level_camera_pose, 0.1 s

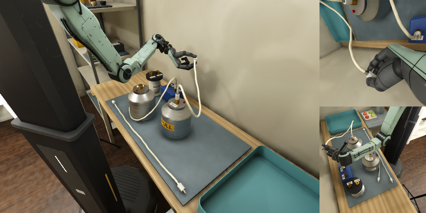R 200 352 915, 95 -14 -27, 7 96 -28, 17, tips 19 37 148, 31 73 150, 8 73 149, -14 51 67. Base. Camera 712, -1 61 79, 100 2 0
R550588479595486473507596472017t500500500i500500500m500500500r500500500 B500500500

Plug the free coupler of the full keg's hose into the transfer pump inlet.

R545590485597482484510591460002t501515496i498491497m500494498
